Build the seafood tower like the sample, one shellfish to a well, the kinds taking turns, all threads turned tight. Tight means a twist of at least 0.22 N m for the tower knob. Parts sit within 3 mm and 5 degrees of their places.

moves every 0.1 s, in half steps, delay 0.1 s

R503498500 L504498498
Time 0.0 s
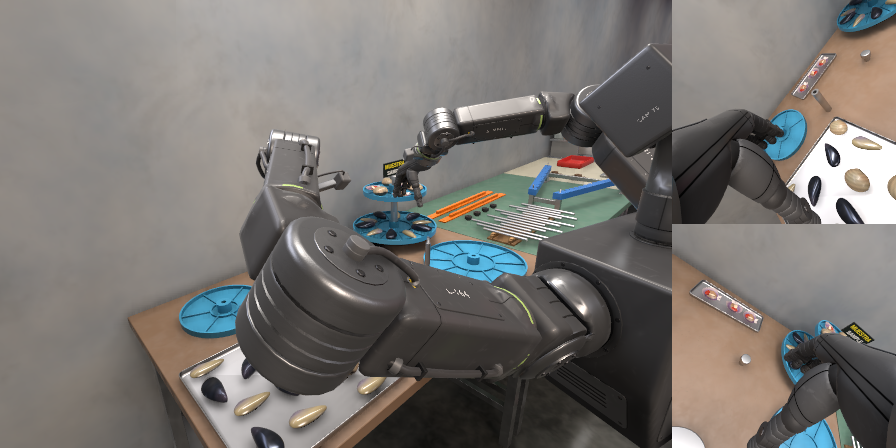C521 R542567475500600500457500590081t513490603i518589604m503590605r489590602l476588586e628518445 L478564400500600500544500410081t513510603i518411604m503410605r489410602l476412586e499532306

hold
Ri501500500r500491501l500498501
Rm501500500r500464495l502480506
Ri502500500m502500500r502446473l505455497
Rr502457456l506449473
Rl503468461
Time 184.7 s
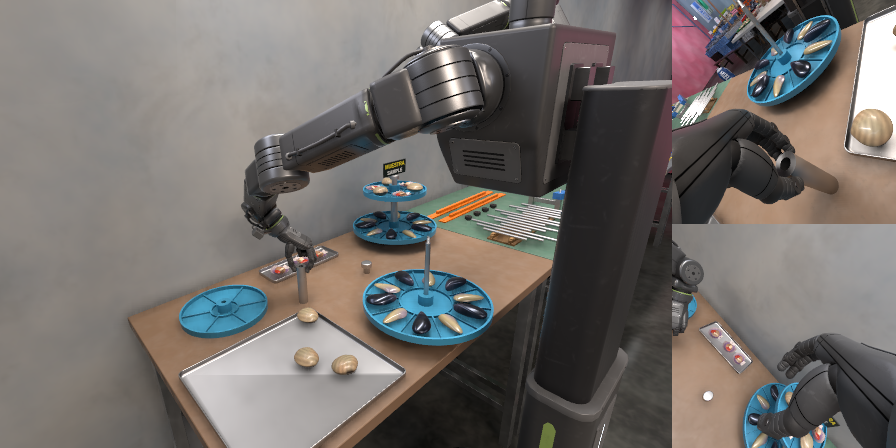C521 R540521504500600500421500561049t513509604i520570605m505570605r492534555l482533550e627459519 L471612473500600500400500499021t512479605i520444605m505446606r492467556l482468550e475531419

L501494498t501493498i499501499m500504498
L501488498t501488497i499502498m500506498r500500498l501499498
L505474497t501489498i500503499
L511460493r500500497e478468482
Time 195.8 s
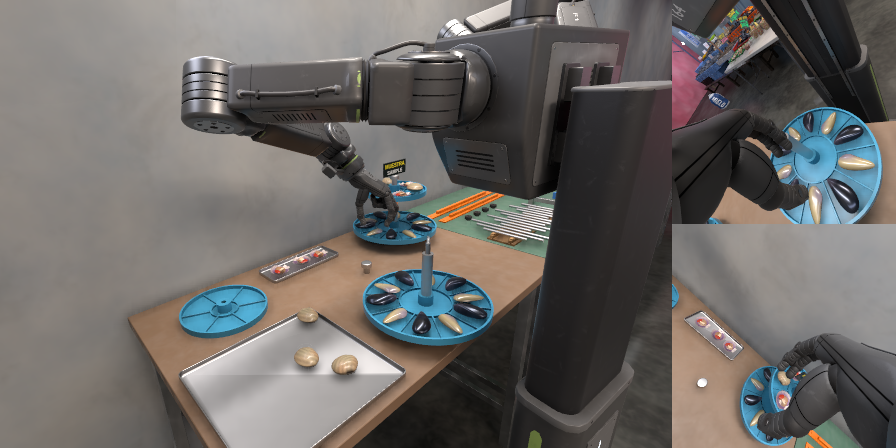C521 R553521505500600500431500572049t513509604i520570605m505570605r492534555l482533550e641459507 L520570447500600500401500514040t513487605i520435605m505434605r492466555l482467550e456500398

B493519421
B493520418
B493521417
B493521418
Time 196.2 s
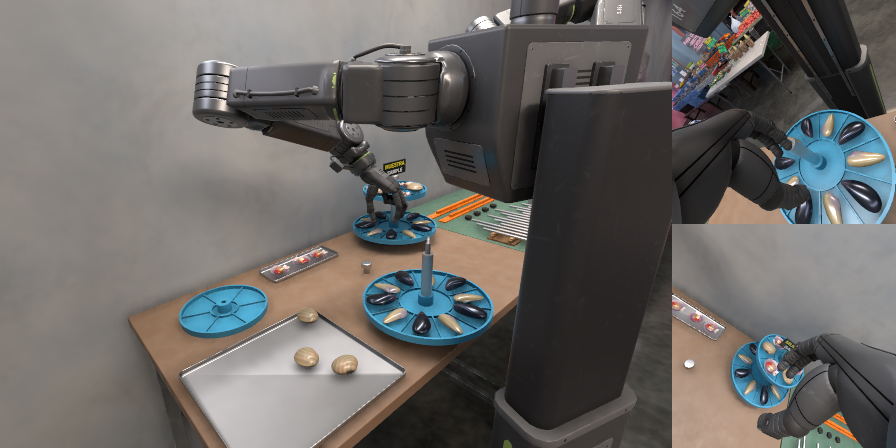C521 R571521503500600500449500586049t513509604i520570605m505570605r492534555l482533550e657459486 L526570454500600500406500535040t513487605i520435605m505434605r492466555l482467550e453500420

B493520420
B493518424
B494517430
B495515437
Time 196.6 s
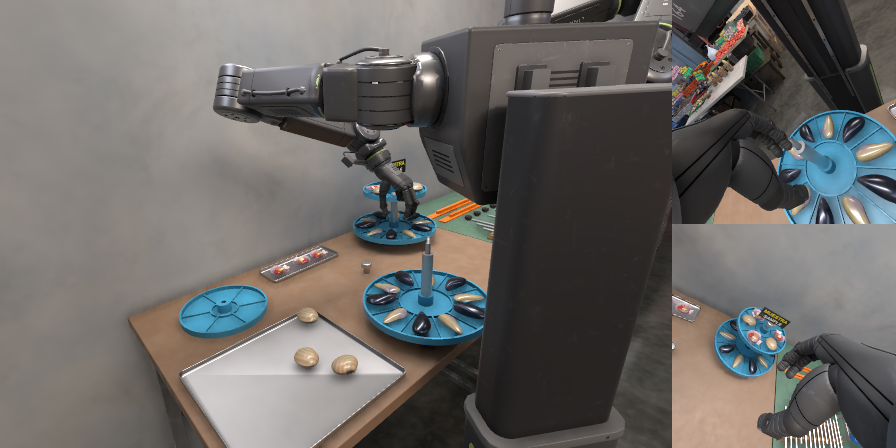C521 R589521497500600500470500595049t513509604i520570605m505570605r492534555l482533550e669459460 L533570459500600500417500556040t513487605i520435605m505434605r492466555l482467550e455500443

B495514446
B496511456
B497508468
B498505480
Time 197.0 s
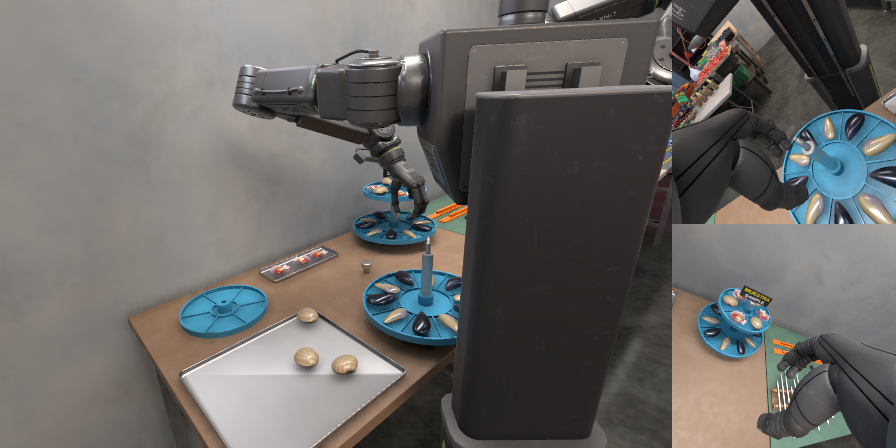C521 R600521491500600500485500599049t513509604i520570605m505570605r492534555l482533550e673459442 L540570462500600500427500568040t513487605i520435605m505434605r492466555l482467550e459500459

B499502491
hold
hold
hold
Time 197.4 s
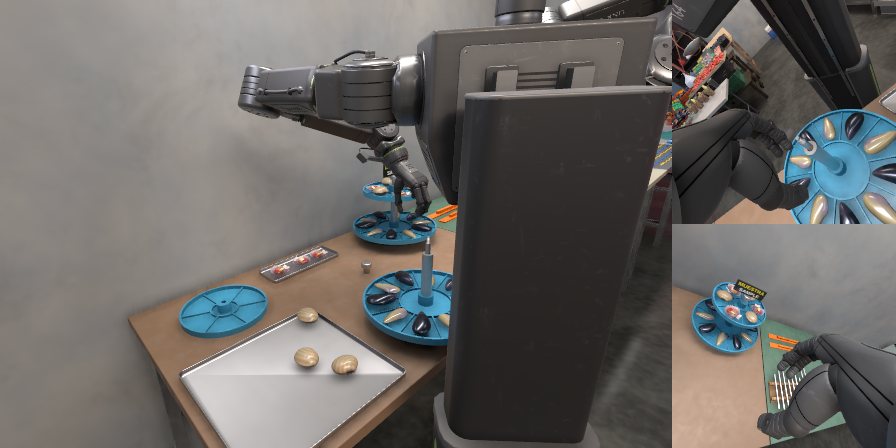C521 R603521489500600500489500599049t513509604i520570605m505570605r492534555l482533550e674459437 L541570463500600500430500571040t513487605i520435605m505434605r492466555l482467550e461500463

hold
hold
R498510496500486500500 L480506502500492500500t500503500i500497500m500497500
R500522497500472500500 L458516510500482500500t500504500i500495500m500496500
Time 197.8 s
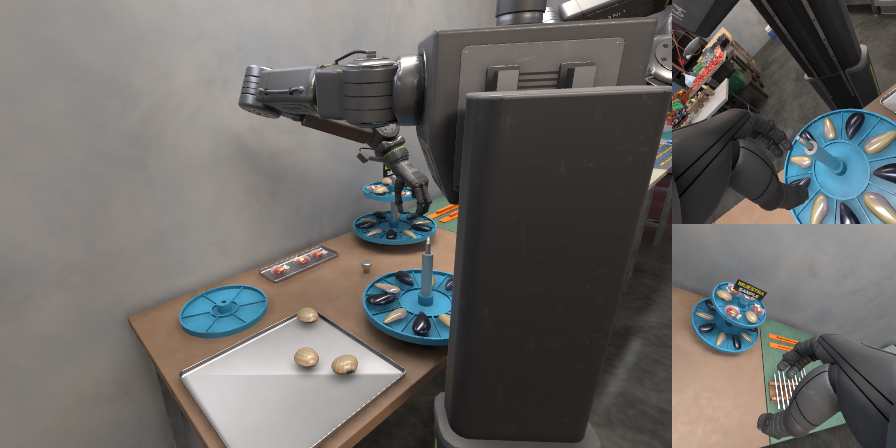C521 R603521489500600500489500599049t513509604i520570605m505570605r492534555l482533550e674459437 L541570463500600500430500571040t513487605i520435605m505434605r492466555l482467550e461500463

R501538498500456500500 L427530520500468500500
R501548498500444500500 L402542528500456500500
R500552497502438501500 L381550535500448500500
R500550497502440501500e536566501 L369554537500442500500
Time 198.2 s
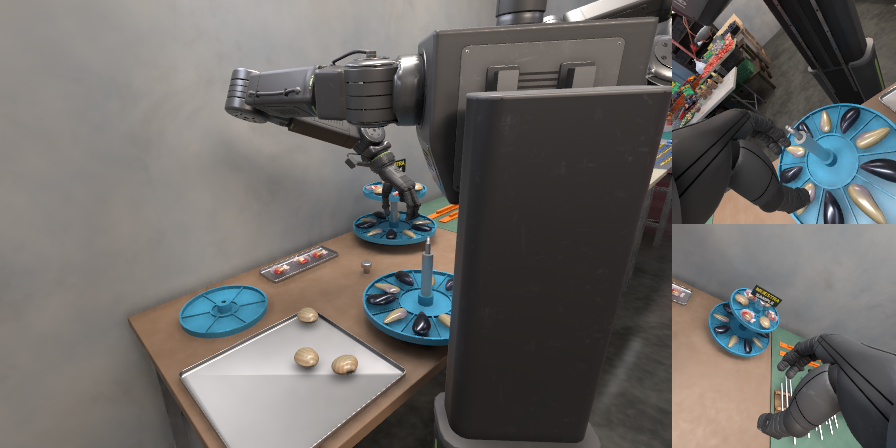C521 R603526489500600499470501596049t513509604i520570605m505570605r492534555l482533550e678464437 L533574465501600500421501561048t513491605i520430605m505431605r492466555l482467550e453502454

R501546496502450501500e529558503 L363556538502438501500
R503538497502464501500 L360558538502438501500
R503524497 L359558540500438503500
L361558541500438503500
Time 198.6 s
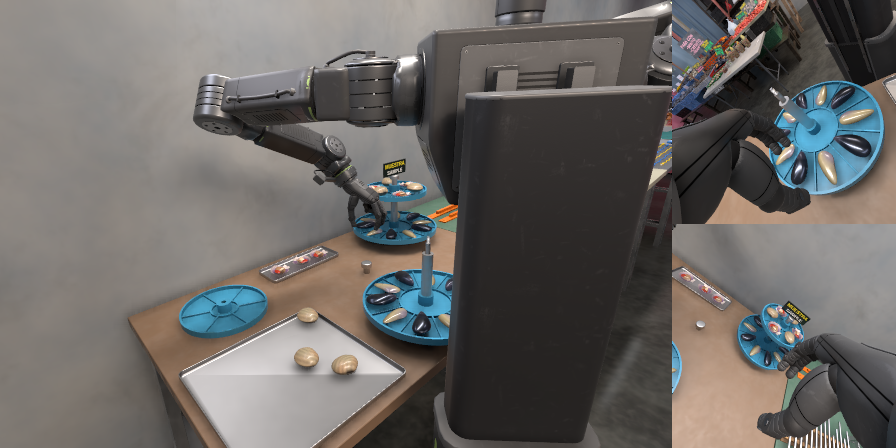C521 R603533489500600500444500583049t513509604i520570605m505570605r492534555l482533550e683473437 L512582471501600500406501533048t513491605i520430605m505430605r492466555l482467550e444505436

R500504497500496500500 L359558543500438503500
L361558541502438501500
L359558543502438501500
R501500498 L361558541502438501500
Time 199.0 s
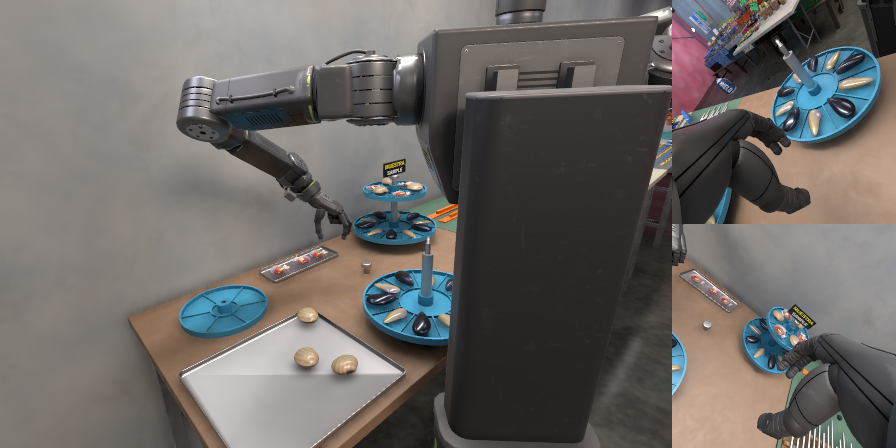C521 R603535489500600500441500580049t513509604i520570605m505570605r492534555l482533550e683475438 L490592478501600500400501500048t513491605i520430605m505430605r492466555l482467550e441506426

L359558537500438503500
L359558530500436503500
L358558516500436503500
L364556500502438501500
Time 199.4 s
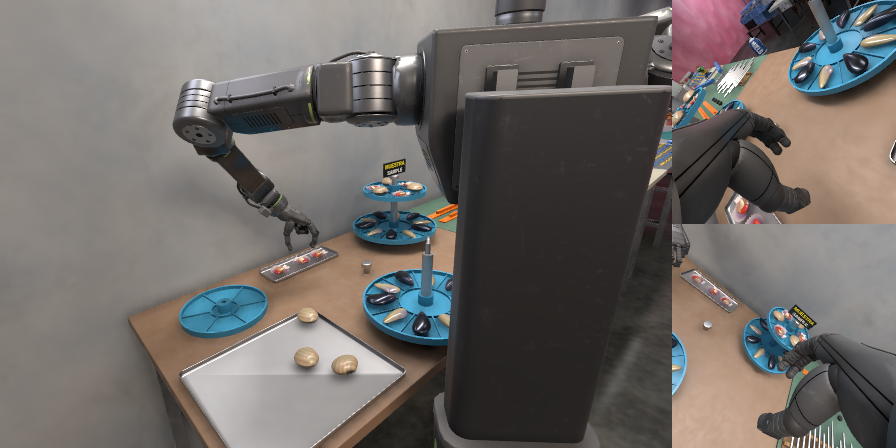C521 R603535489500600500440500580049t513509604i520570605m505570605r492534555l482533550e683475438 L468601484501600499405501467048t513491605i520430605m505430605r492466555l482467550e440508425

L388546486503450503500
L418534480503462503500
L442524479502472501500
L454520478502476501500
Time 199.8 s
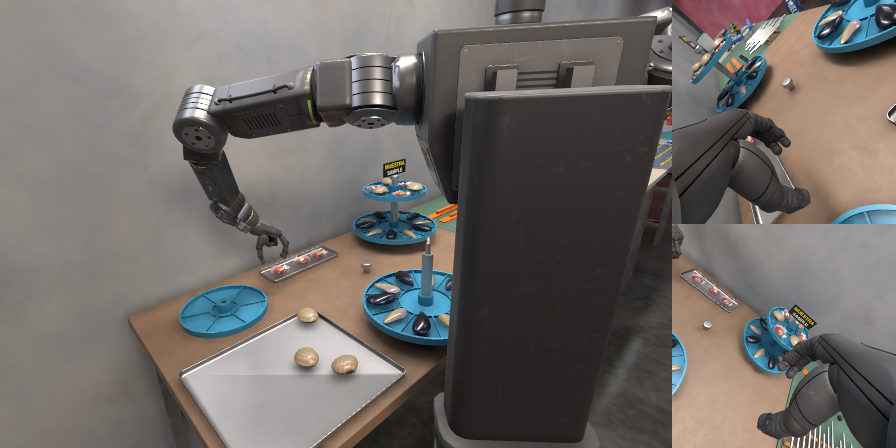C521 R602535489500600500440500580049t513509604i520570605m505570605r492534555l482533550e683475438 L449609483501600500419501442048t513491605i520430605m505430605r492466555l482467550e440510424

L458520476500478500500
L456518475499478502500
L453518469499476502500
L451520465500474500500
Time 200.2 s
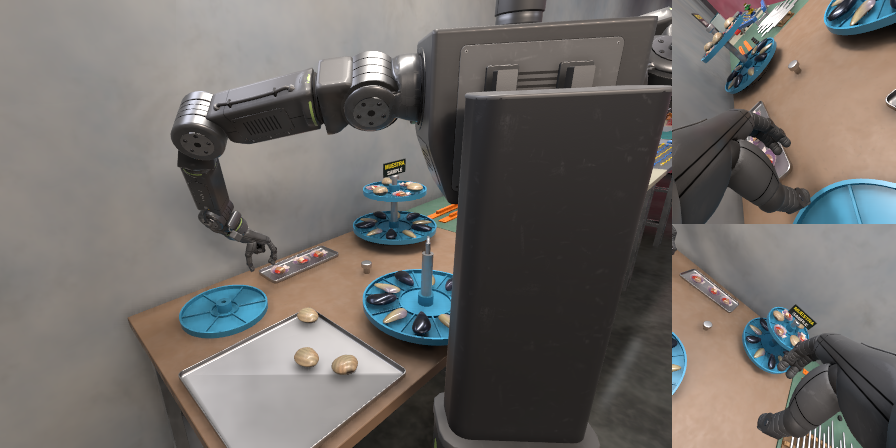C521 R603535489500600500440500580049t513509604i520570605m505570605r492534555l482533550e683475438 L442612480501600500427501432048t513491605i520430605m505430605r492466555l482467550e440513421

L448520463502474501500
L446520461502474501500
L437522457502470501500
L422530447502462501500
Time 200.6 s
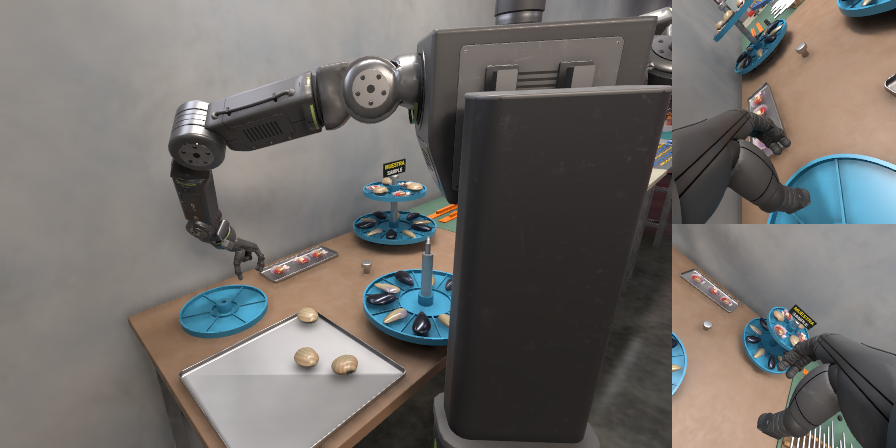C521 R602535489500600500440500580049t513509604i520570605m505570605r492534555l482533550e683475438 L434615475501600500436500423048t513491605i520430605m505430605r492466555l482467550e440516416

L418532443500458500500e512552448
L422530444499462502500e513550456
L441522455499472502500e512540466
L466512472
